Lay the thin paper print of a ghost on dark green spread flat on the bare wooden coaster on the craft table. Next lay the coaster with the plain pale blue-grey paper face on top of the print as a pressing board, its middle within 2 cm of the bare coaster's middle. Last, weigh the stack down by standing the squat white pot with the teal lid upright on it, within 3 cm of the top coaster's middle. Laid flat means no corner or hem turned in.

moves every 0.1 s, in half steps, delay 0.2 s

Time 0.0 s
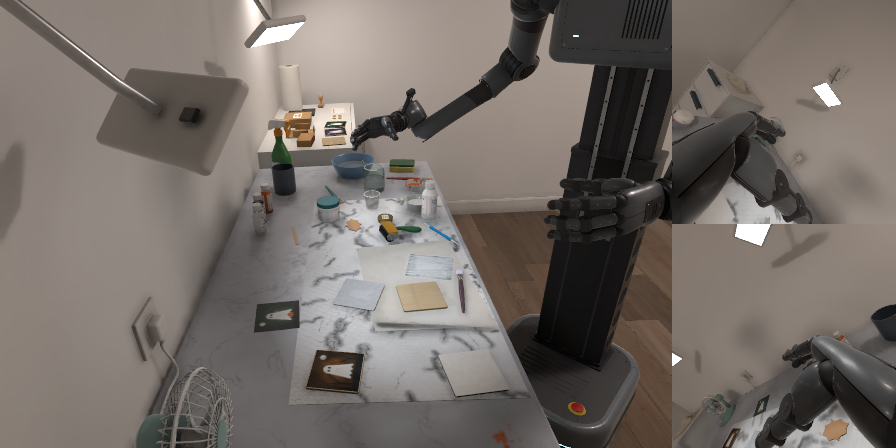C528 R522601574485518403401499515096t517487622i529606624m506607625r482607621e634560610 L587580413415511551551500586096t517513622i529394624m506393625r482393621e720565444

hold
Rm500498500
Rm500481499r501490501
Rm500456486r504458495
Ri500499500m500444464r505436468
Rm500456457r504446448
Rm500479467r501474452
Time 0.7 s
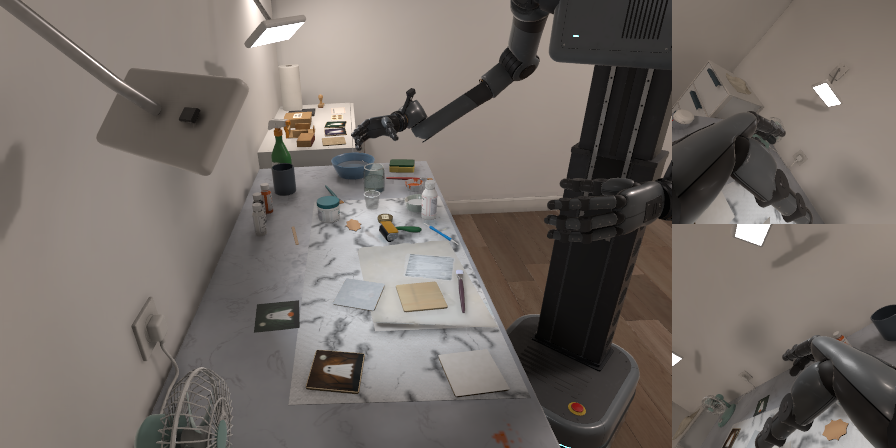C528 R522601574485518403401499516087t517487622i529606624m506576619r484581621e634560610 L587580413415511551551500586096t517513622i529394624m506393625r482393621e720565444

hold
Rm500498493r500500492
Rt500502501i500498501m500500495r500500497
R496494492502500500500 L502494500496502496500
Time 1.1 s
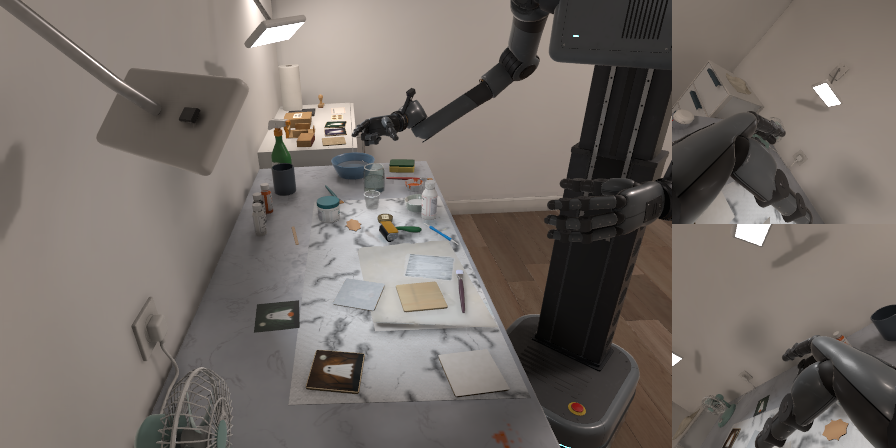C528 R522601574485518403401499516071t517487622i529605624m506544579r487540568e634560610 L587580413415511551551500586096t517513622i529394624m506393625r482393621e720565444

R491484480506500500500t500501500i500497501 L504484500488504490500
R485472466512498500500t500503501i500496501 L504472500482508487500
R479462455516498497500t500504501 L504464502477512483500
R472452443520498497500t500506502 L506462502473512481500
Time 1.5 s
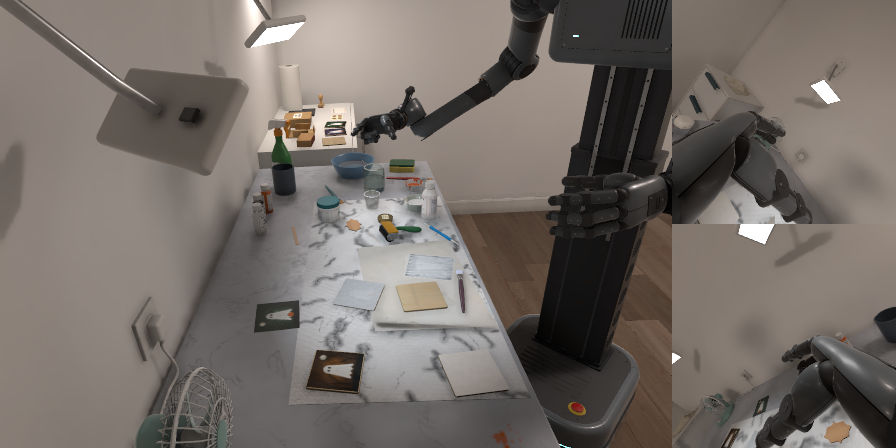C528 R521599571485521403401499515067t517489622i529602625m506544575r487540567e634560611 L587578413416518552553503585096t517513622i529394623m506393625r482393621e722563442

R468444433524496497500t500509502i500494501m500500499r500500499 L506462504473512479500
R466440427526496497500t500504500i500497500m500500501r500500501 L506460504473512479500
R464440427526496497500t500503500i500496500m500500501 L506460504473512479500
R462438427524498497500t500501499i500498499m500500501r500500501e400402557 L506462504473512479500
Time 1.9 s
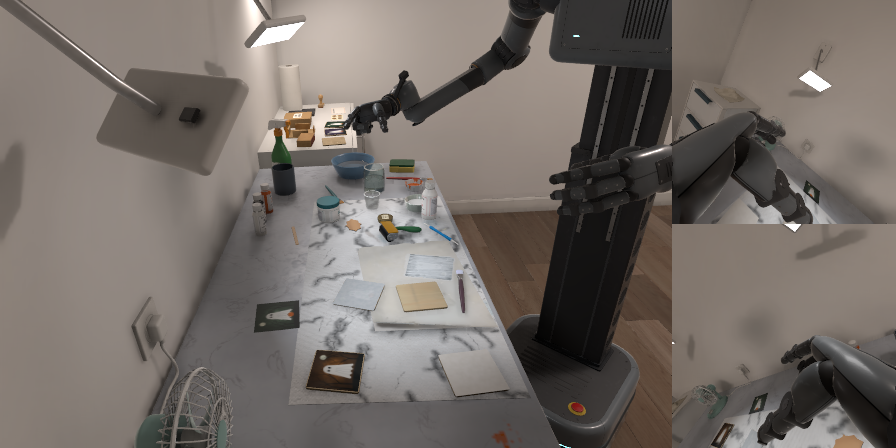C528 R515588558488536408401499512058t517496624i528597626m506544574r487540566e629553618 L589571414425539553561510579096t517513622i529394623m506393625r482393621e725547428

R464438425524498497500t500503500i500497500e381380546 L504462504473512479500
R465442423526496497500i500496500 L504462504473512481500
R463446421528496497500t500504500i500495500e374374496 L506462502473512481500
R463452421526496497500e381388472 L506466502473512481500
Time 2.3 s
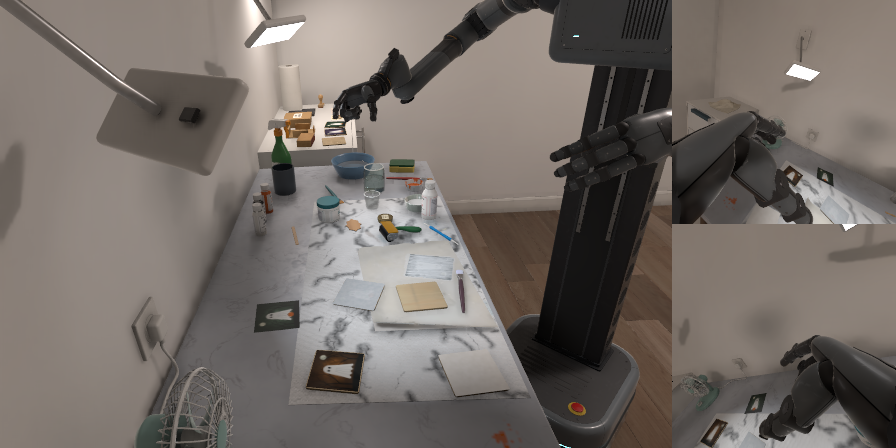C528 R507576541491553416400499510053t517499624i528594625m506544575r487540567e608533630 L590563415437561549569515571096t517513622i529394623m506393625r482393621e724523416

R465460423524496497500i500496500 L506466500475510481500
R466464425524498499500t500503500i500495500e408414443 L506468502477510481500
R465470423524498497500t499503500e414420433 L504466504477510483500e478412507
R468476425524496497500i500496500 L504470506477510483500e482424511
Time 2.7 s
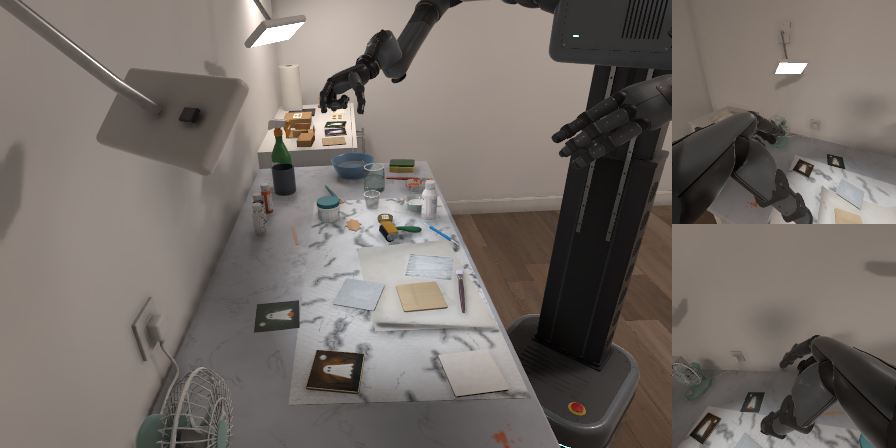C528 R500567525495568427400500507047t517503624i527589625m506544575r487540567e583508625 L592556415450577541577517562096t517513622i529394623m506393625r482393621e720499412

R476482453516498499500t500503500 L504482502486506486500e488454506
R491492482e485494484 L502492500494502494500e494480504
Re505540516
Rt500502500e509554522 L502498504
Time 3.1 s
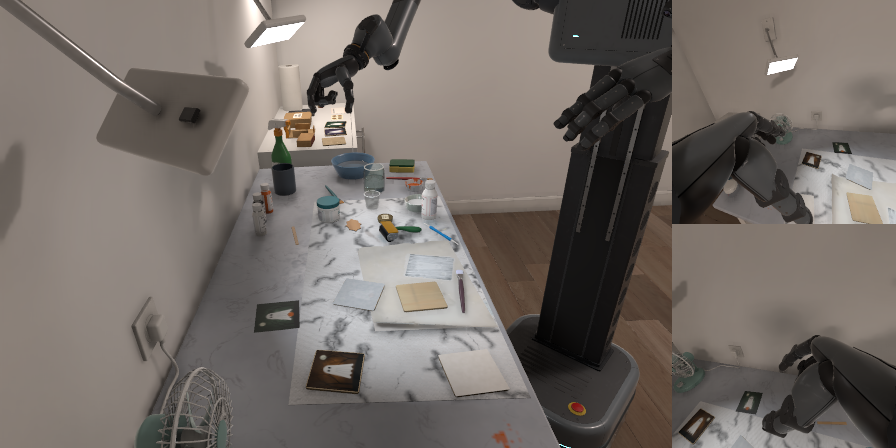C528 R494564513498577437400501505042t517506624i527584625m506544575r487540567e567491610 L593552415461586533582516556096t517513622i529394623m506393625r482393621e717484414

R500500502e509552520
R500502498t500502500e508562514
Rt500503500i500494500m500500499r500500499e515570516
Rt500498500i500499500e514574512
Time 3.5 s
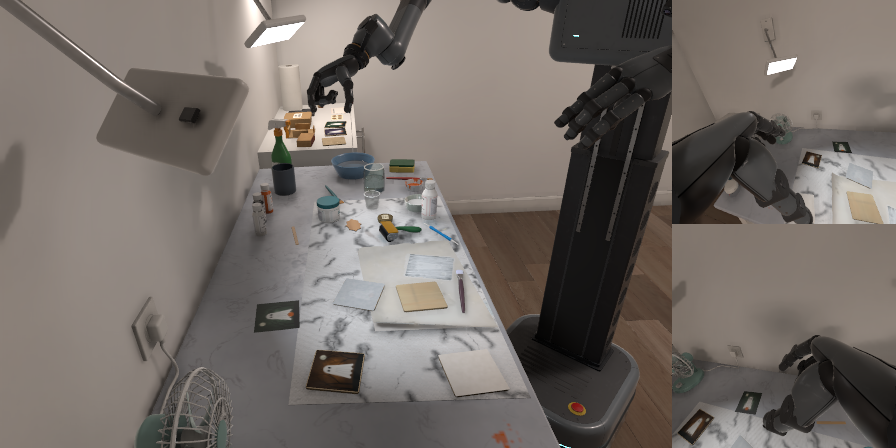C528 R494563513497577436400501505040t517508624i527584625m506544575r487540567e569501614 L593551415461586533582516555096t517513622i529394623m506393625r482393621e716483414

Rt500500499i500498500e516574507
Ri500503500e518580501 L500498502
R500500500t500499500i500501500e518584493
R489498470508498500500t500501500e483550471 L500494502496502496500
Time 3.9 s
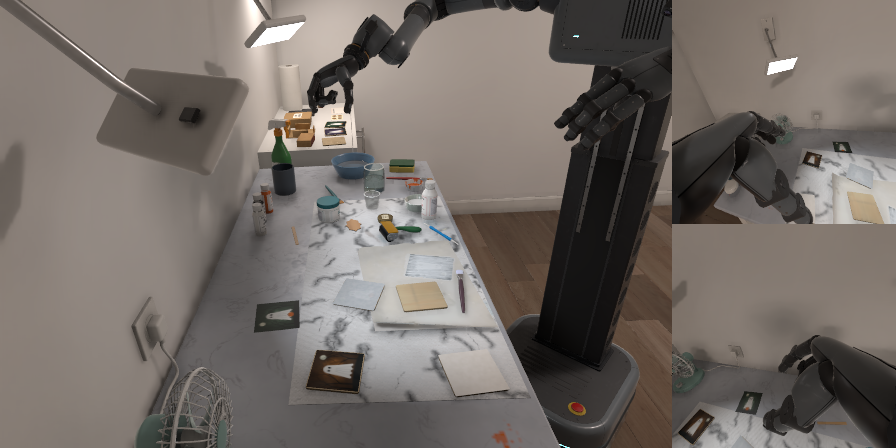C528 R494563513497577436400501505038t517508624i527582625m506544574r487540566e572516617 L593551415461586533582516555096t517513622i529394623m506393625r482393621e716483414

R472494433518498497500e436504438 L502486502490506492500
R459494413524498497500t500502500e417490417 L500488500490506492500
R455500409526496497500e423504402 L498496498
R457508409526496497500
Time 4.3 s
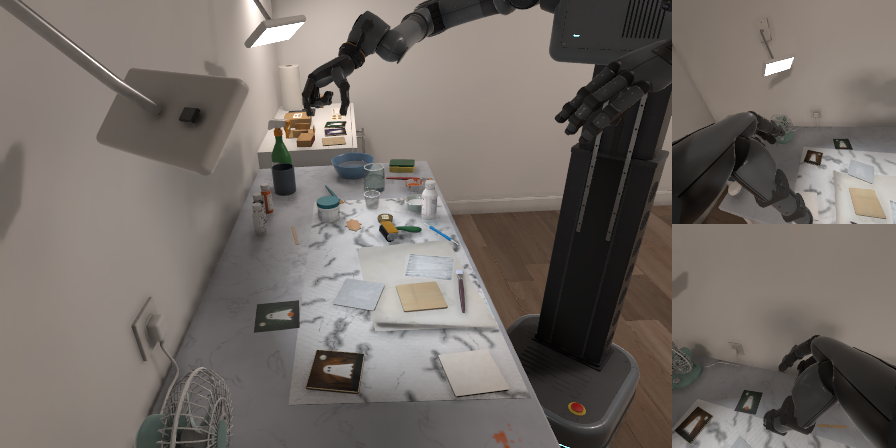C528 R490563504499582443400502504038t517509623i527583625m506544574r487540566e567526610 L594549415464589529584516553096t517513622i529394623m506393625r482393621e715480415

R461514409526498497500
R463520409526498499500
R463524407524496499500
R461528409524496499500
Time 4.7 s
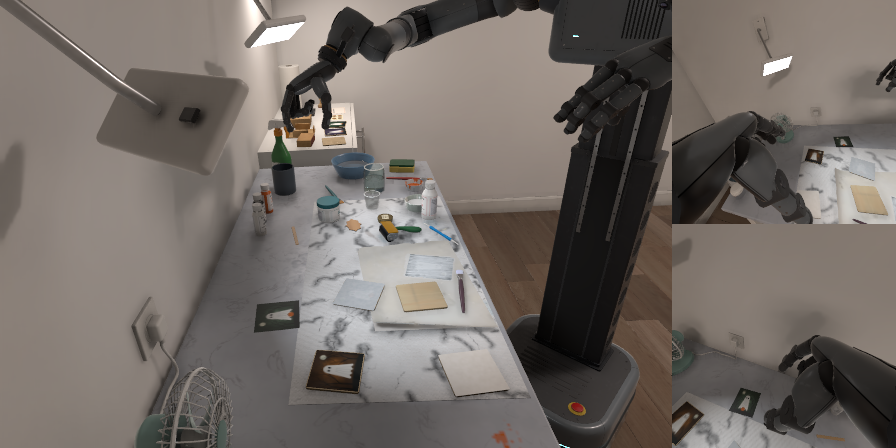C528 R481566486503592460400504502037t517510623i527583625m506544574r487540566e552530586 L593549415465589529584516552096t517513622i529394623m506393625r482393621e715478415

R459530409524498499500
R463528417522498499500
R470522427520498499500 L502500500
R476518445516498499500
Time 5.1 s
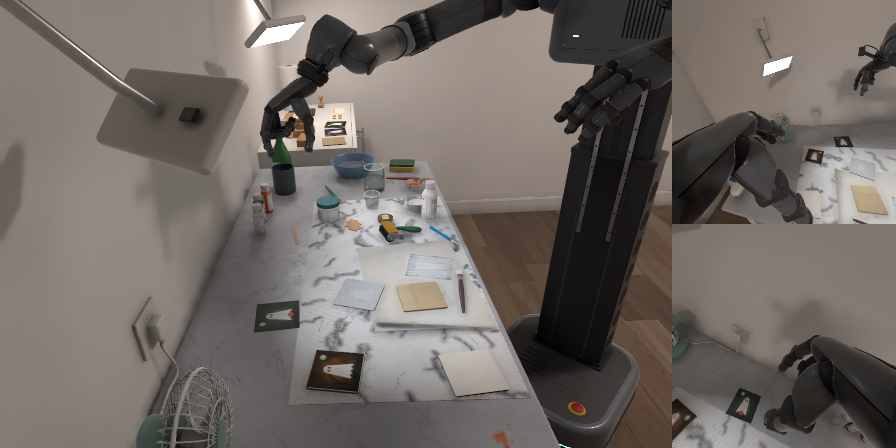C528 R473572467506597477400506500037t517510623i527583625m506544574r487540566e547531557 L593549415465589529584516552096t517513622i529394623m506393625r482393621e715478415

R481514461510500502500
R487510478506500502500
hold
hold
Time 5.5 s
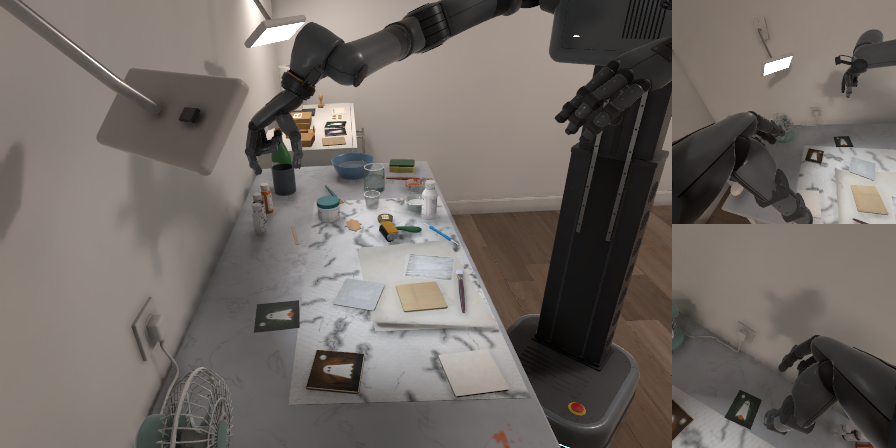C528 R468575456507599487400507499037t517510623i527583625m506544574r487540566e550526532 L594549415465589529584516552096t517513622i529394623m506393625r482393621e715478415

hold
hold
hold
hold
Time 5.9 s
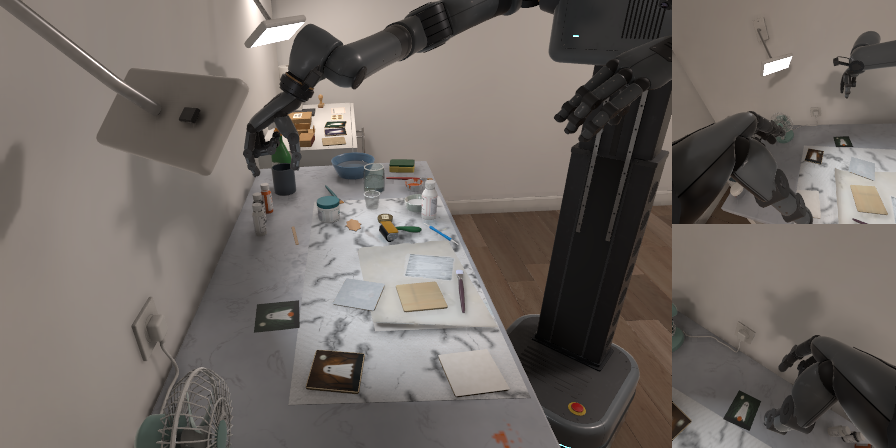C528 R468575456507599488400507499037t517510623i527583625m506544574r487540566e551526529 L593549415465589529584516552096t517513622i529394623m506393625r482393621e715478415

L502500498
hold
hold
hold
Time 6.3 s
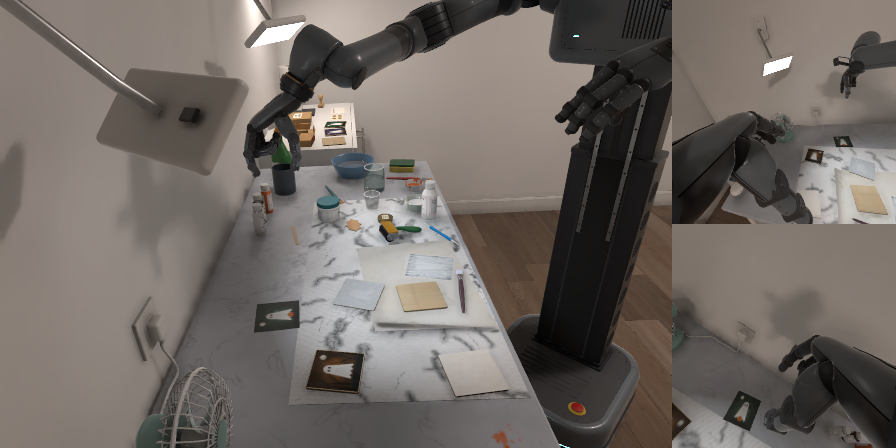C528 R468575455507599488400507499037t517510623i527583625m506544574r487540566e551526529 L594549415465589529584516552096t517513622i529394623m506393625r482393621e715478415

R500502500 L500502500
R500508500e498504500 L500506500e500506500
R500516500e498512502 L500516500e500514500
R500522500e498524500 L500524500e500524500
R500530500e500532500 L500532500e500532500
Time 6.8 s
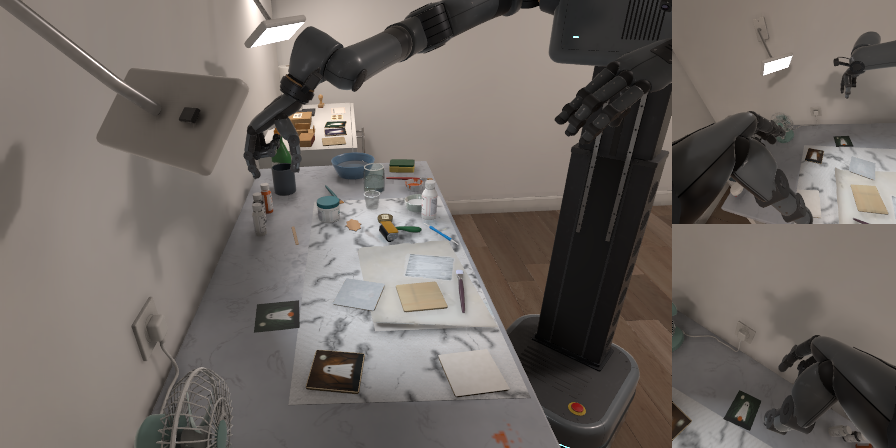C528 R468577455507599488400507499037t517510623i527583625m506544574r487540566e551526529 L594550415465589529584516552096t517513622i529394623m506393625r482393621e715479415

R500540500e500538500 L500538500e500540500
R500546500e500542498 L500546500e500546498
R500548500e502544498 L500550500e500548498
R500546500e502544498 L500546500e500546498
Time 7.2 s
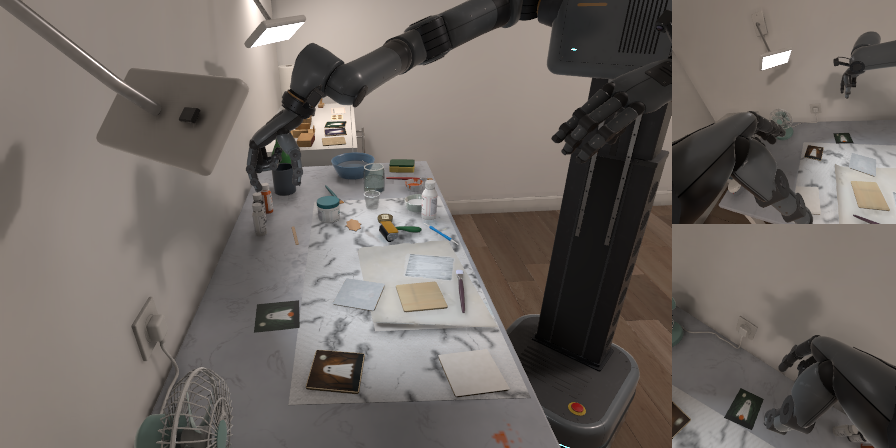C528 R468584455507599488400507499037t517510623i527583625m506544574r487540566e551532529 L594558415465589529584516552096t517513622i529394623m506393625r482393621e715485415

R500542500e500542500 L500542502e500542500
R500542500e500542500 L500542502e500542500
R500542500e500542500 L500542502e500544500
R500542500e500544500 L500542500e500544500
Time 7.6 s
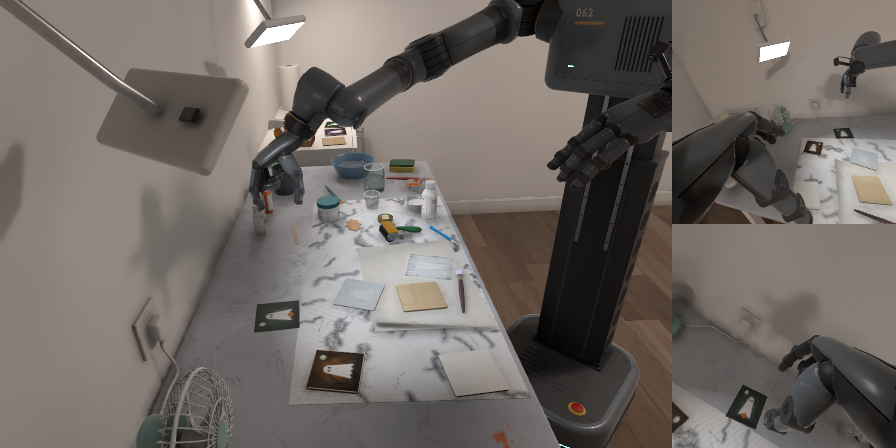C528 R468594455507599488400507499037t517510623i527583625m506544574r487540566e551542529 L594568415465589529584516552096t517513622i529394623m506393625r482393621e715495415

R500542500e500544500 L500544500e500544500
R502544500e500544500 L500544500e500544500
R502542500e500542500 L500540500e500542500
R500540500e500540500 L502538500e500538500
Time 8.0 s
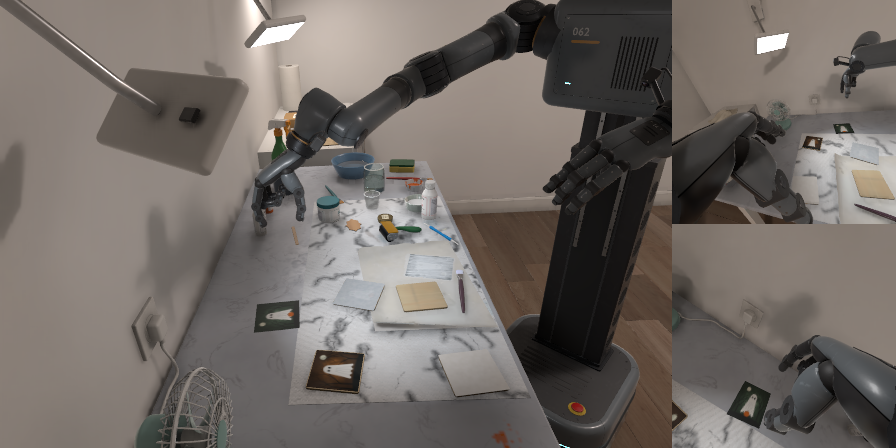C528 R468604455507599488400507499037t517510623i527583625m506544574r487540566e551551529 L594578415465589529584516552096t517513622i529394623m506393625r482393621e715505415

R500538500e500540500 L502538500e500538502
R500540500e500542500 L500542500e500542500
R500544500e500544500 L500544500e500546498
R500544500e500542500 L500542500e500544500
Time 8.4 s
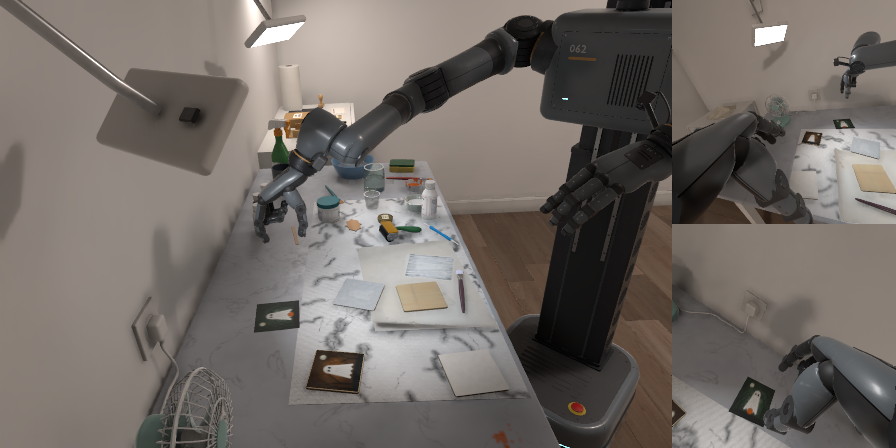C528 R468613455507599488400507499037t517510623i527583625m506544574r487540566e551560529 L594586415465589529584516552096t517513622i529394623m506393625r482393621e715513415

R500542500e500542500 L500542500e500542500
R500538502e500542500 L500542500e500540500
R500538502e500540500 L500538502e500538500
R500540500e500538500 L500538502e500540500
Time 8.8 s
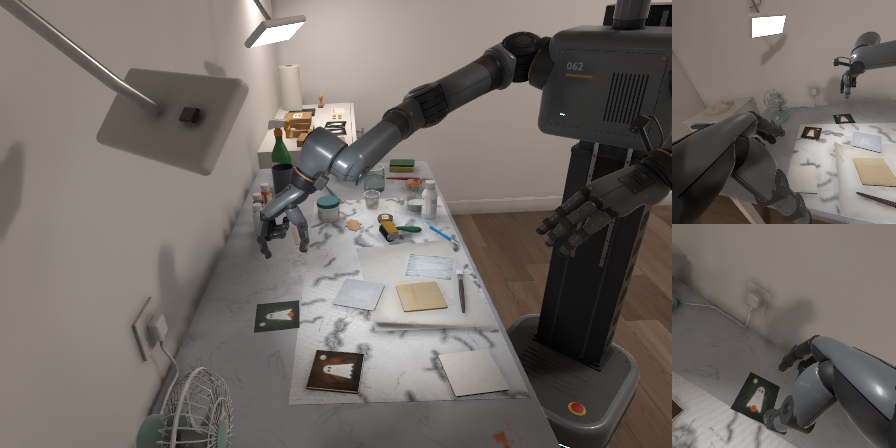C528 R468622455507599488400507499037t517510623i527583625m506544574r487540566e551569529 L594596415465589529584516552096t517513622i529394623m506393625r482393621e715523415

R500542500e500540500 L500540500e500542500
R500540500e500540500 L502542498e500542500
R500536500e500538502 L500538500e500538502
R500538500e500540500 L500538502e500538502
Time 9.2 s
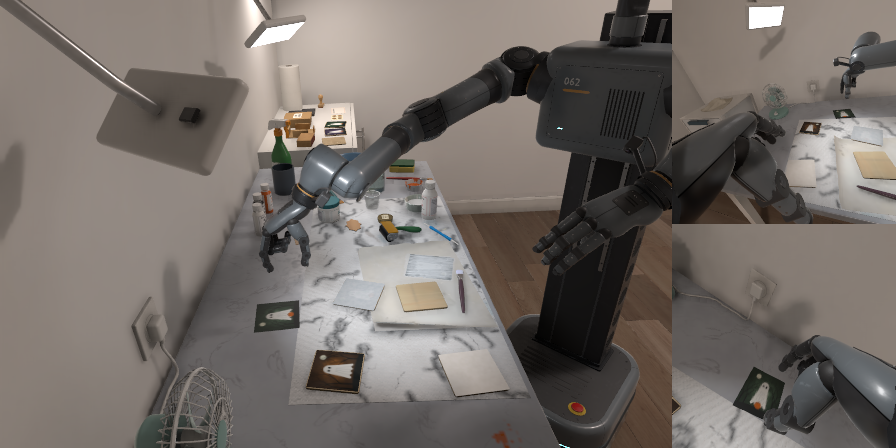C528 R468631455507599488400507499037t517510623i527583625m506544574r487540566e551578529 L594605415465589529584516552096t517513622i529394623m506393625r482393621e715532415

R500542500e500542500 L500542502e500542500
R500544500e500544500 L500544500e500544500
R500544500e500546500 L500544498e500544500
R500542500e500544500 L500542500e500544500
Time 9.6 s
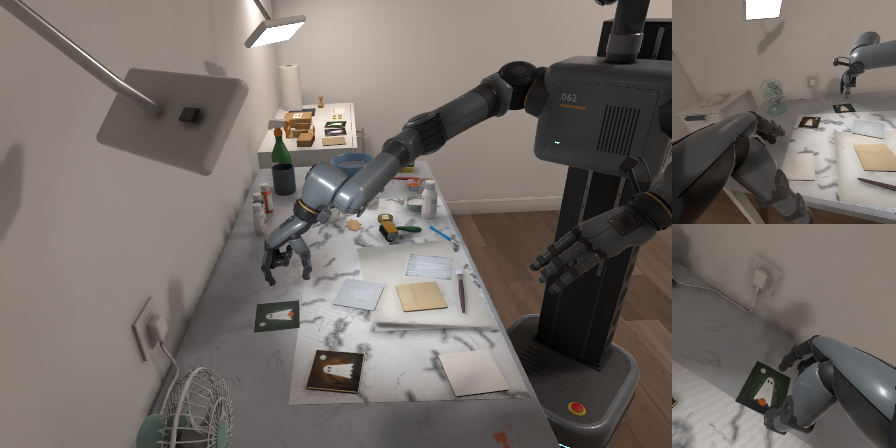C528 R468640455507599488400507499037t517510623i527583625m506544574r487540566e551587529 L594614415465589529584516552096t517513622i529394623m506393625r482393621e715540415

R502536500e498542502 L500536502e502538502
R500528500e498538504 L500528502e502532504
R500520502e498526502 L500520500e502522502
R500512502e500514500 L502512500e500512502
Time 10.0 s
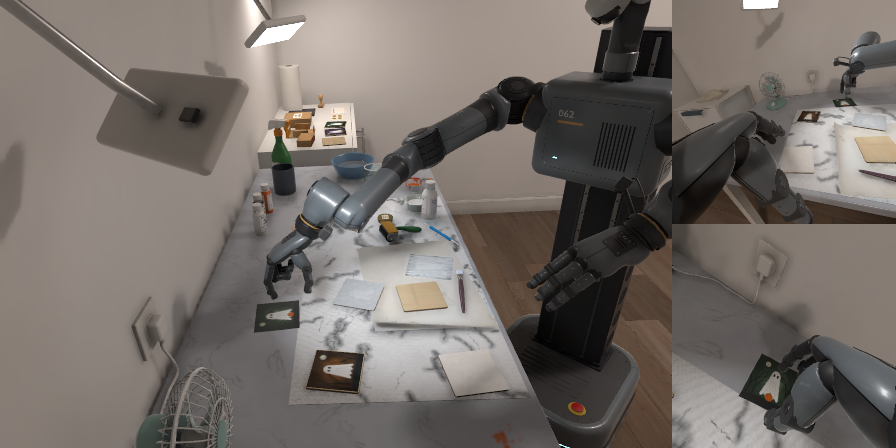C528 R468648455507599488400507499037t517510623i527583625m506544574r487540566e551596529 L594622415465589529584516552096t517513622i529394623m506393625r482393621e715550415

hold
hold
hold
hold
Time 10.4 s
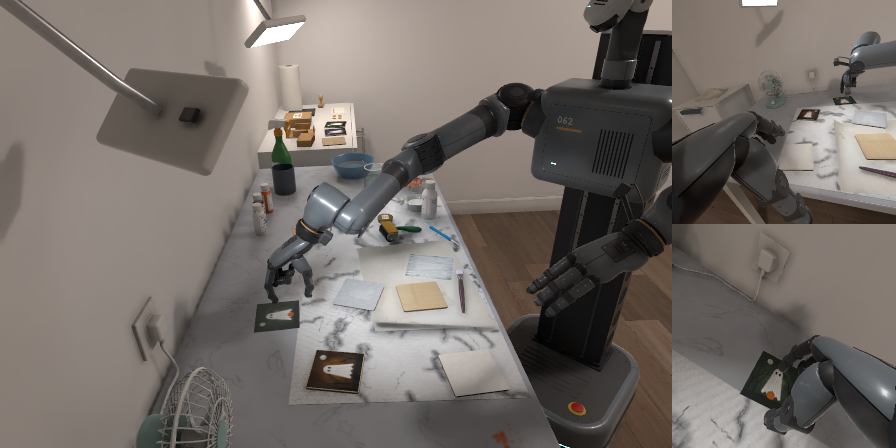C528 R468650455507599488400507499037t517510623i527583625m506544574r487540566e551600529 L594624415465589529584516552096t517513622i529394623m506393625r482393621e715553415

R502512502
R504524506
R506532508
R506532508
R504526504
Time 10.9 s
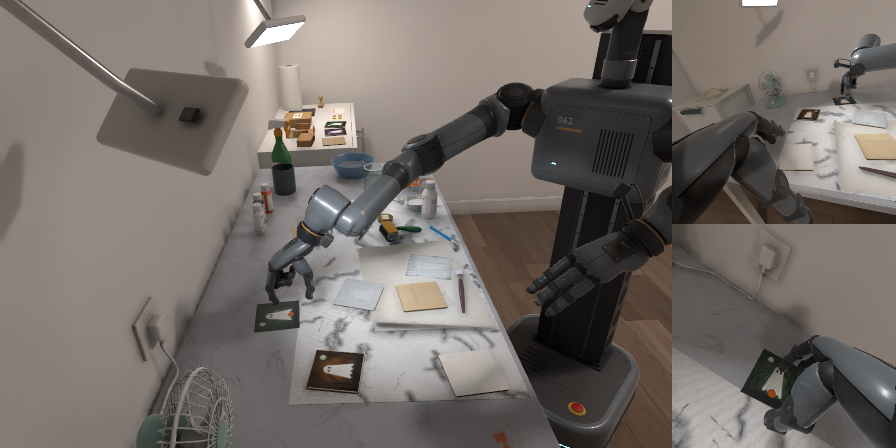C528 R468653456507599488400507499037t517510623i527583625m506544574r487540566e551602530 L594624415465589529584516552096t517513622i529394623m506393625r482393621e715553415

R502522504
R502518500
R502516500
R500510500
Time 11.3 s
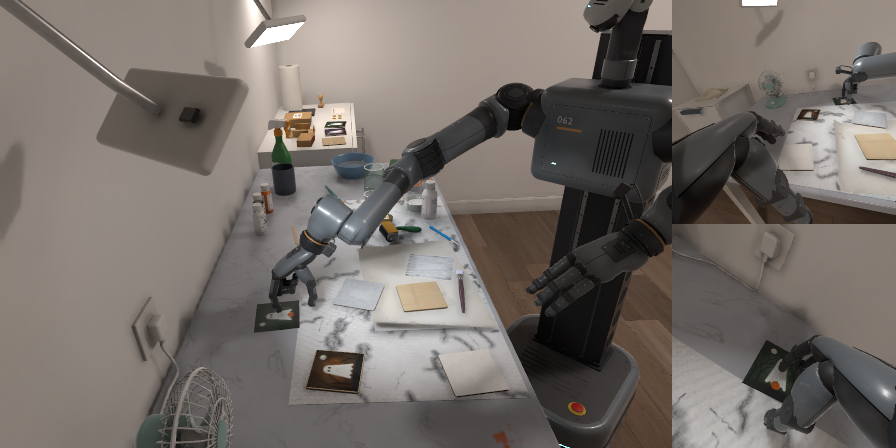C528 R469659457507599488400507499037t517510623i527583625m506544574r487540566e551604531 L594624415465589529584516552096t517513622i529394623m506393625r482393621e715553415

hold
L500500500
hold
hold
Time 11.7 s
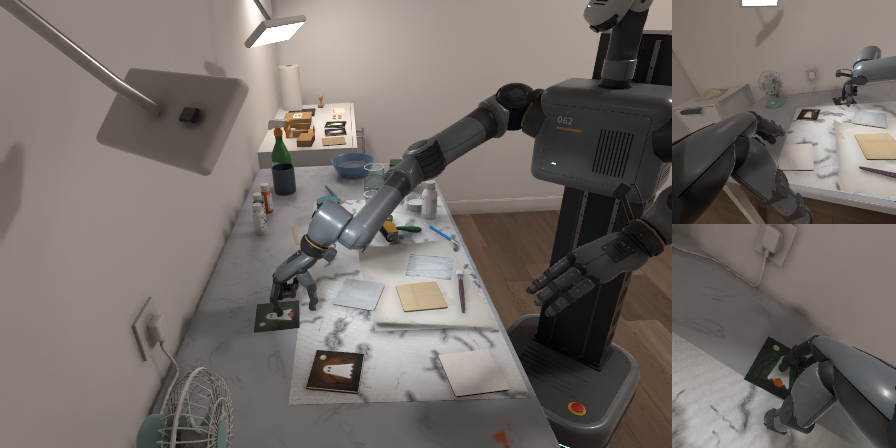C528 R469661457507599488400507499037t517510623i527583625m506544574r487540566e552605531 L594624415465589529584516552096t517513622i529394623m506393625r482393621e715553415

R500504500
R500506500
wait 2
R510506500t500499500
R518506501t500504500i500496500
R522506501t500508500i499491499m500500497r500500497
